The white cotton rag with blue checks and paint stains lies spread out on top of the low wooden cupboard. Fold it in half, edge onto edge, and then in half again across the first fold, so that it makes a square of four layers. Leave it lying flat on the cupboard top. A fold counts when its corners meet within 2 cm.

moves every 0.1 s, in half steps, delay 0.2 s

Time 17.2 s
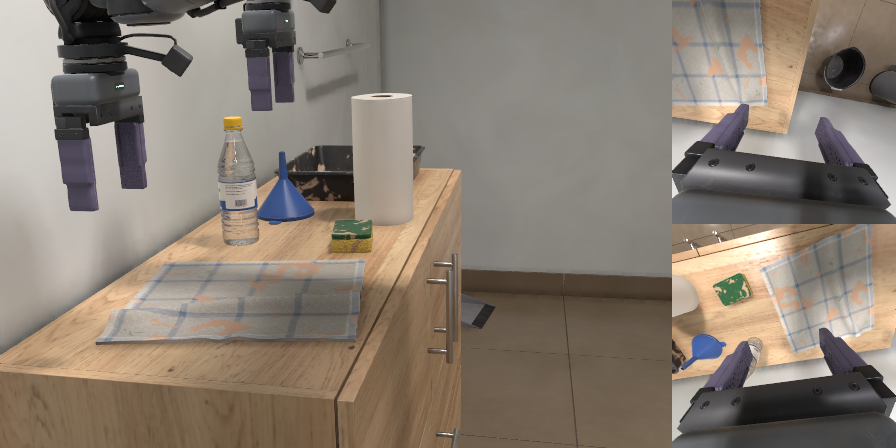C514 R478527535500600500475500403094e564478510 L438541456500600500475500403094e512476404

hold
B501496502
B504487506
B507474512
B510462518
B513452523
B516446526
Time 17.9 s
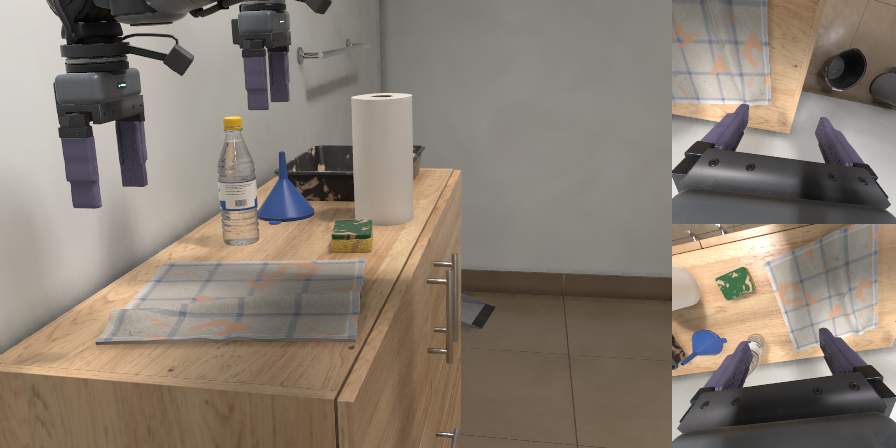C514 R475527543500600500478500402094e562478521 L438541462500600500478500402094e513476413

B517442527
B517441527
B516444527
B514450524
B512458520
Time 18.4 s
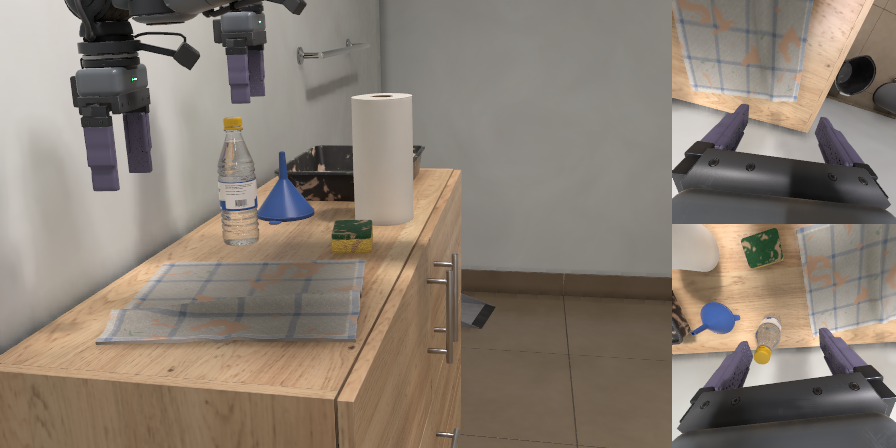C514 R462527570500600500489500401094e553478554 L435541485500600500489500401094e515476442

B509468516
B505480510
B502492504
hold
hold
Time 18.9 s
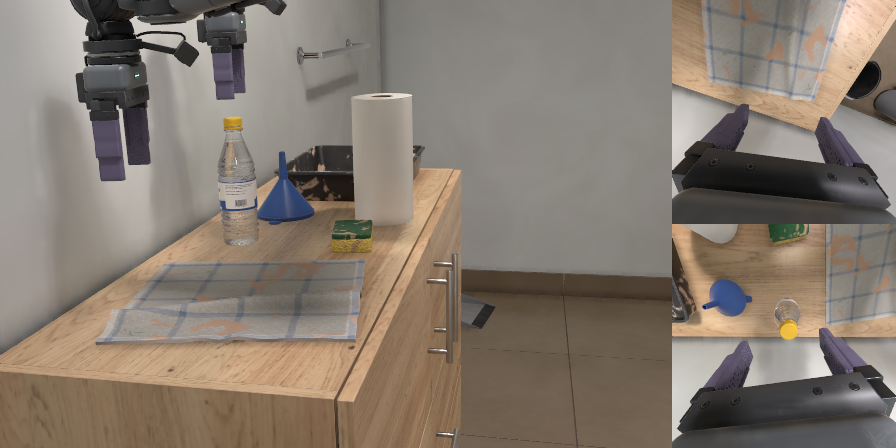C514 R457527579500600500494500400094e547478570 L433541494500600500494500400094e515476456

hold
hold
hold
hold
R489500469500500506460 L501508488500500506460
R477500435501500512460 L499518476501500512460
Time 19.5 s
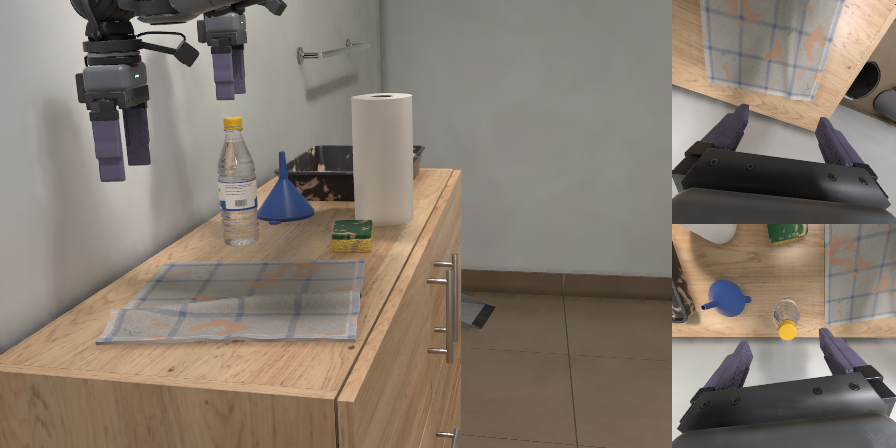C514 R457527578500600500493500400094e547478569 L433541493500600500494500400094e515476456

R468506408501500514460 L500526464501500514460
R459514400501500516500 L498530462501500516460
R449532397499500518460 L494532462501500518460
R446550405499500518460 L494534460501500518468
R445572425499500518467 L492536462501500516500
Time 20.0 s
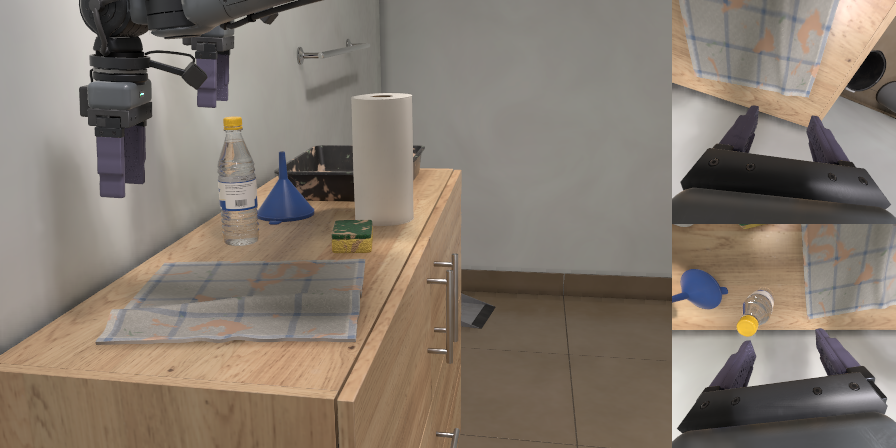C514 R448529558488599501493501400070e543478573 L433547485488599501494500400054e522477449

R448590447501500518500 L490538465501500516500
R455596468501498518500 L487538471501500518500
R463592484499498518500 L485536477501500518500
R476572495499500514500 L487526485501500514500
R486548499500500510500 L490516490500500510500
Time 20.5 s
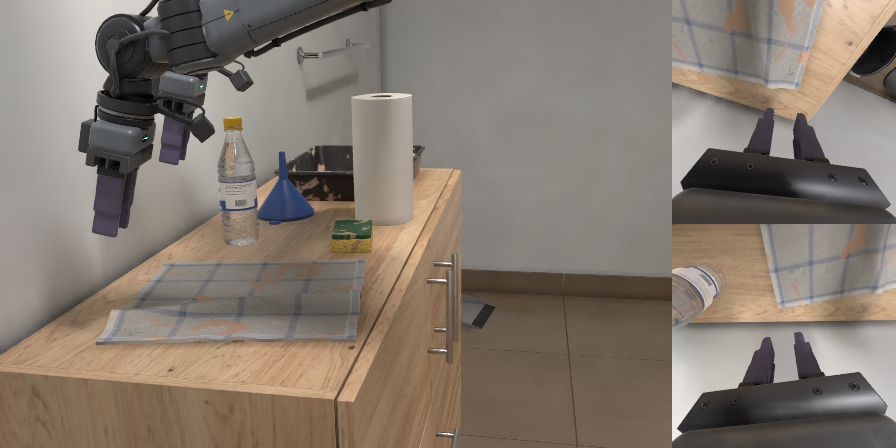C514 R434554542471596502494500400030e532478571 L429558475470595502494500400030e527478445

R492524502500500506500 L496508496
hold
hold
hold
L500502500
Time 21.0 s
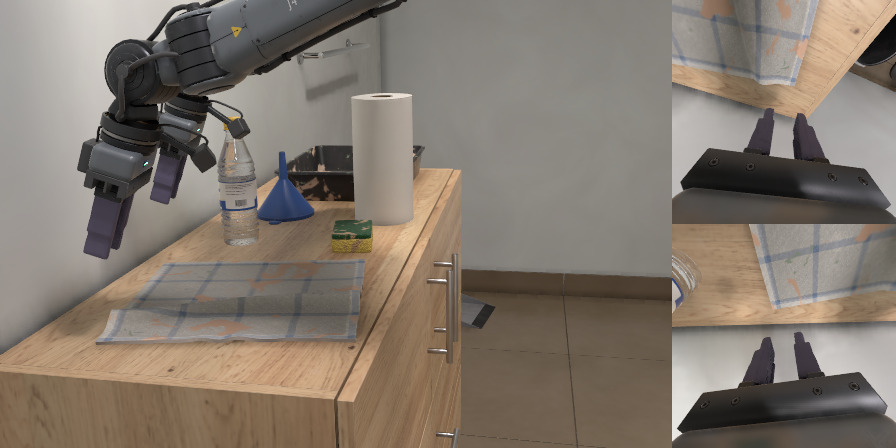C514 R432561542466594502494500400030e530477570 L428561474466594502494500400030e527478444

R500510500e502510500 L500510500e500510500
R500526500e502526500 L500526500e500526500
R500540500e500538500 L500540500e500538500
R500548500e498542498 L500548500e498542502
R500548500e498542498 L500548500e498542502
R500546500e500540500 L500546500e500540500
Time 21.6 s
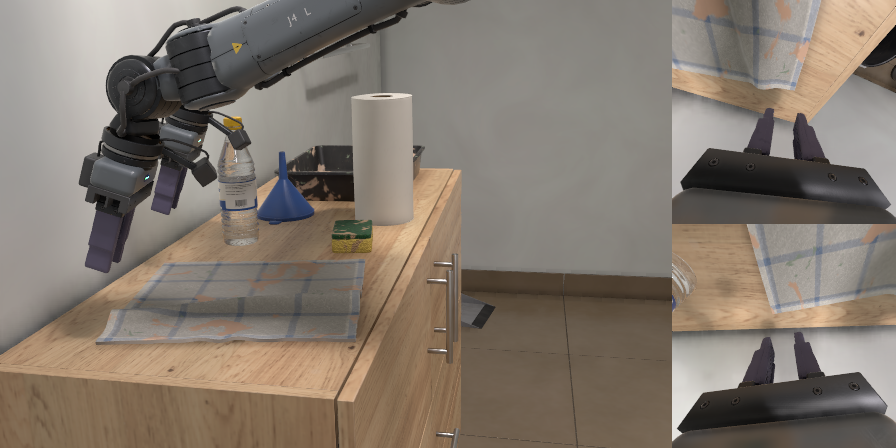C514 R432569542466594502494500400030e530485570 L428569474466594502494500400030e526485444

R500536500e502540502 L500536500e502540498
R500520500e506536504 L500520500e506534496
hold
hold
hold
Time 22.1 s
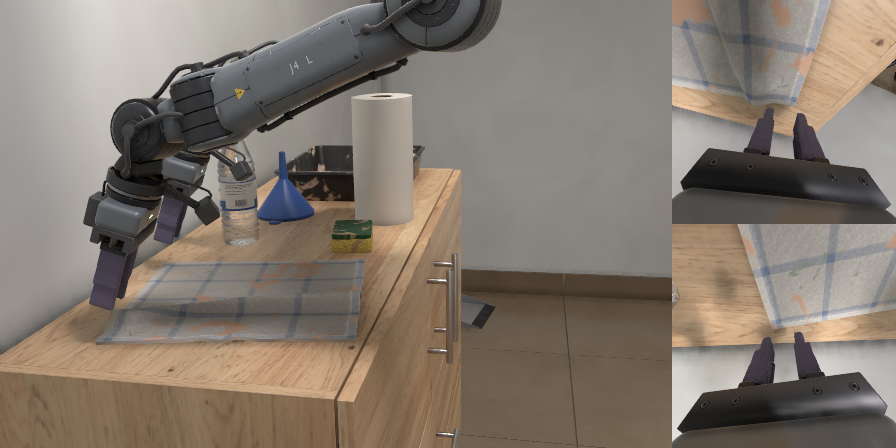C514 R432577542466594502494500400030e531494570 L428577474466594502494500400030e527494444

R500502500
hold
R494512500 L494512502
R486532499 L486532501502500500500
R482542499 L484542501
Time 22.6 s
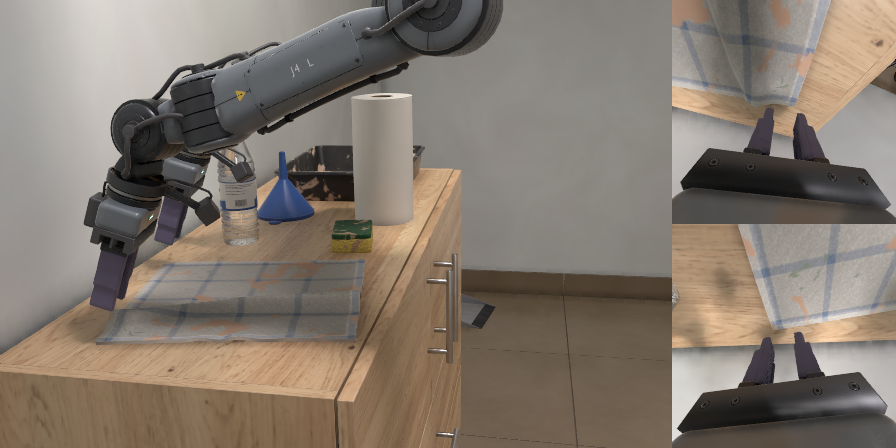C514 R432577542466594502494500400030e530494570 L428577474466594502494500400030e526494444

R488542497 L488542501
R496532500 L496532500
L500514500
hold
hold
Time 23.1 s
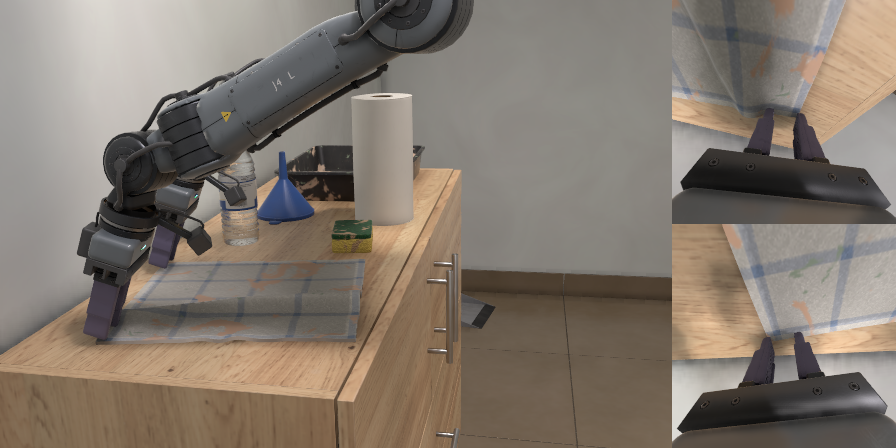C514 R429587542466594502494500400030e523492566 L425587474466594503494500400030e520493447

hold
R500502500
L500502500
R500502500 L498504500
R500502500 L498506502
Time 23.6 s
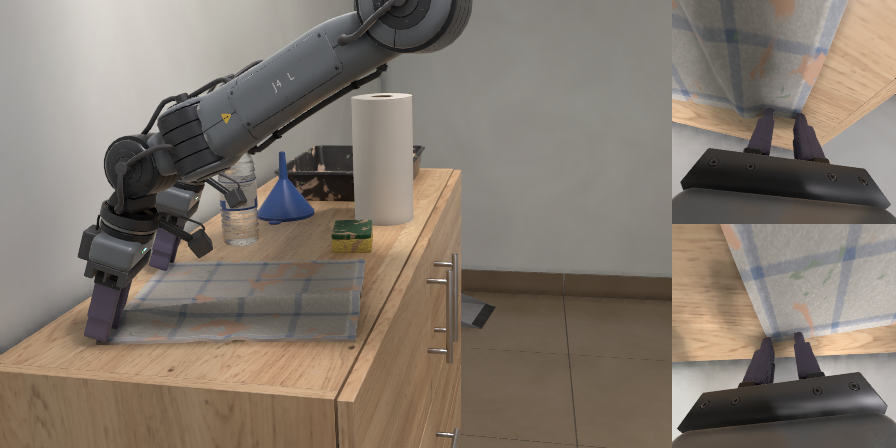C514 R429587541466594502494500400030e523492566 L425587474466594503494500400030e520493447

R498502500 L498506500
hold
R500504500500500500492 L500504502500498500493
R500504496 L502506504
R498502494500500500490 L502504506500500500490
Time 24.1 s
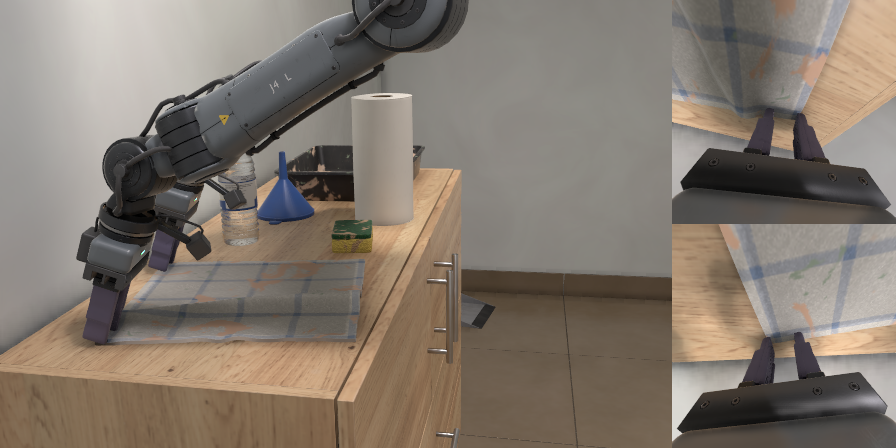C514 R429587541466594502494500400030e523492566 L424587475466594502494501400030e519493447

R500502492 L504504508500502500490
R500502492 L504506506500500500490
R500504494500500500490 L504506508500500500500
R500504496500500500490 L504506506500500500495
R502504496500500500494 L504506506500500500495
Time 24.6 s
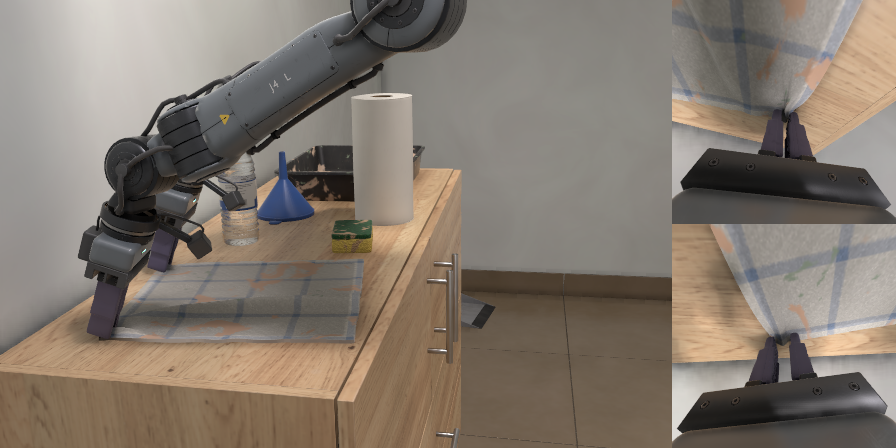C514 R428587539466594502494500400010e522492565 L424587476465594503494501400005e519493448

R502504496500500500495
hold
hold
L504506500500500498490
R504504500500500500490
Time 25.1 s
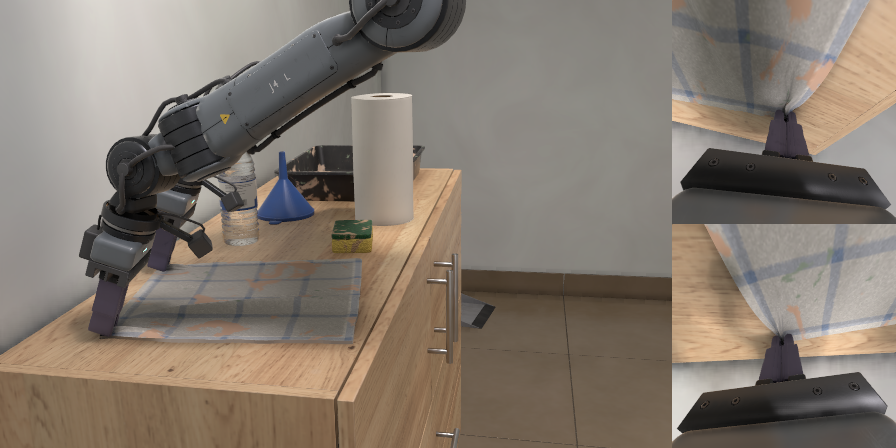C514 R428587539466594502493500400004e522492565 L424587477465594502494500400004e519493449

hold
hold
R508484498 L508486500500502502500
R512462499500498502500 L512464499
R526440499 L526442495500502502500
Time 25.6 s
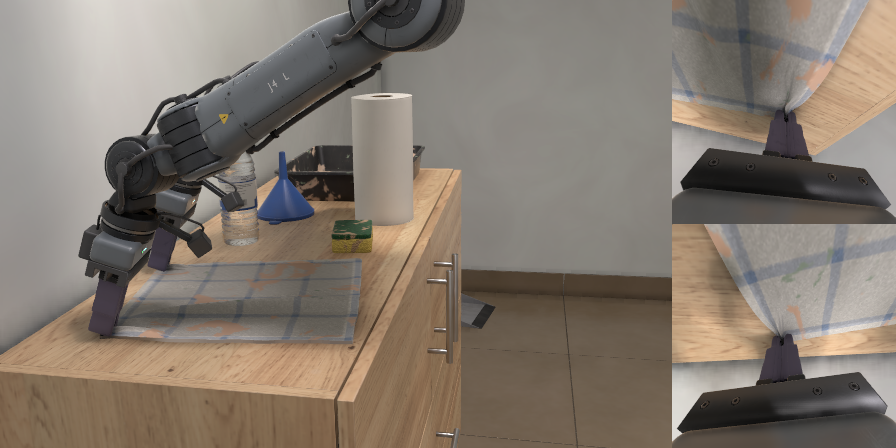C514 R429585539466594502494500400004e523492565 L425585477465594503493500400003e520493448

R538426500502502504500 L536428496500502504500
R558430499502502504500 L558432493
R576442498500500504500 L574442492500500504500
R590460496500500504500 L587460490500500504500
R596476497502502504500 L593476488500502504500
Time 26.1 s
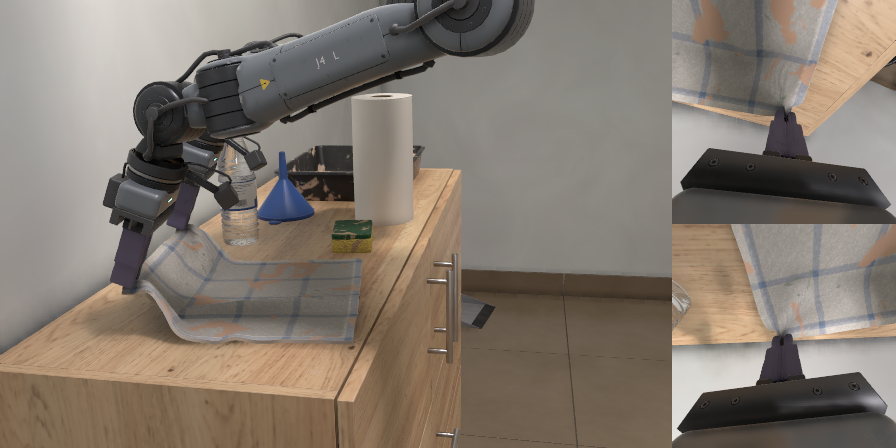C514 R442568539462593502494500400004e541494574 L437569475462593503493500400003e538494439

R598492497502502504500 L597490487500502504500
R598504495500500504500 L597504489500500504500
R598516495500500504500 L595516490500500504500
R596524497502502504500e549484528 L593524490500502504500
R590534496e543484520 L589532488500502504500
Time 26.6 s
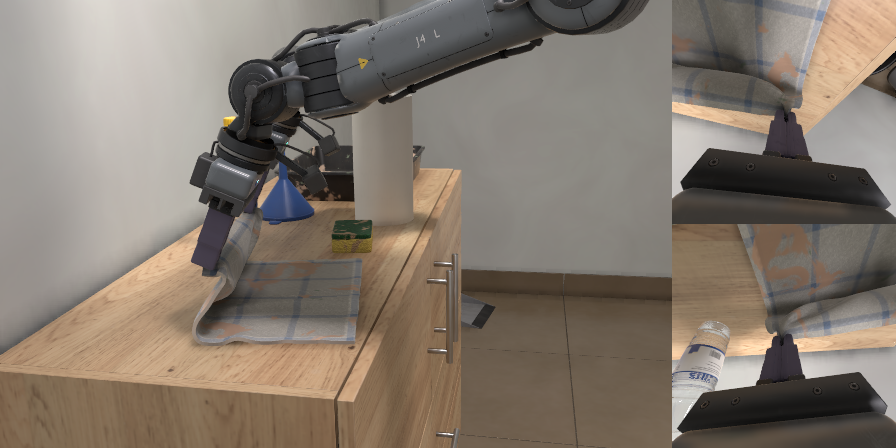C514 R472567537458591503493500400004e559491586 L466568472459591503492500400003e560488427

R582540496500500504500e542486510 L583540490500500504500
R568540495500500504500 L566540493500500504500
R554536499502502504500 L552536494500502504500
R534528500 L534526494
R522520497 L522518495
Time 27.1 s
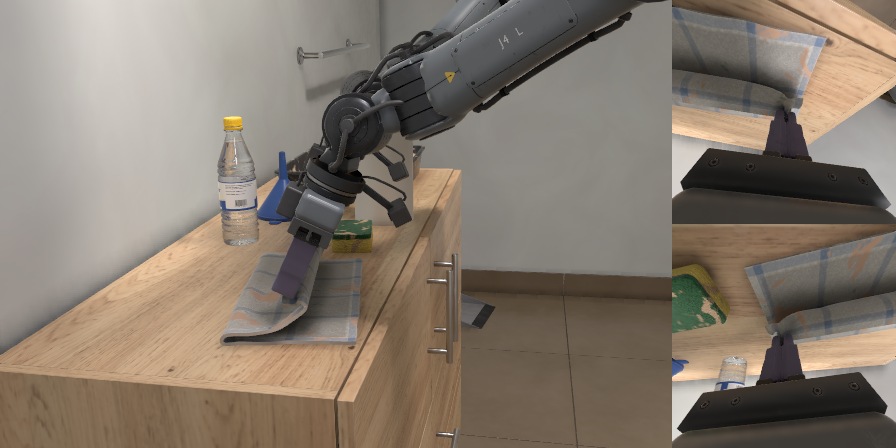C514 R491577536455589504492500400004e570488588 L485577470455589504491500400003e571482423

R510510500500500500500 L510510498
hold
L498500500500500500500
hold
hold
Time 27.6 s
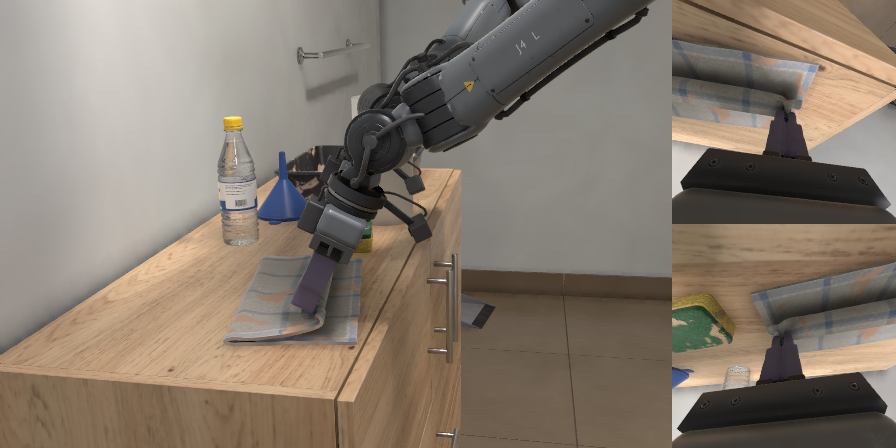C514 R493579536455589504492500400004e571487588 L487579470455589504491500400003e572482423

hold
R504512498501500512500 L508512494501498514500
R508524496503498524500 L515522489501496524500
R512522495503498522500 L521522489501496522500
R506514498501498514539 L510514492501496516539
R500506500502498508500 L502506494
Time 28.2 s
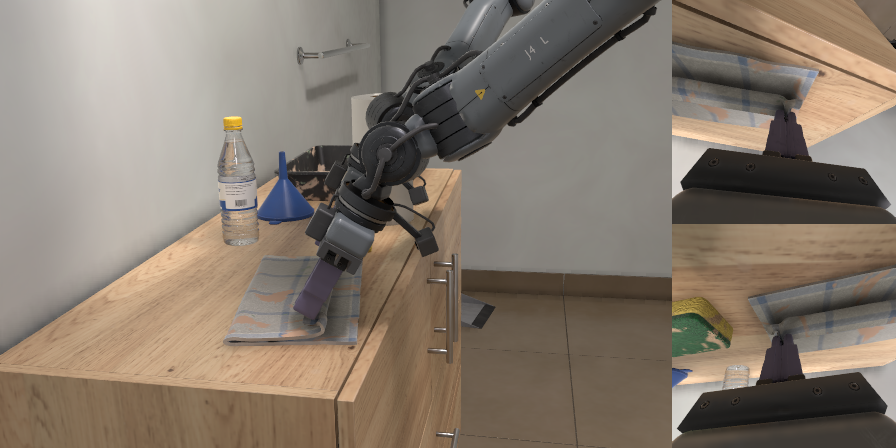C514 R494582535446584504493500400004e572488586 L489582469446584504492500400003e574481423

hold
hold
hold
hold
L500500502500500502500
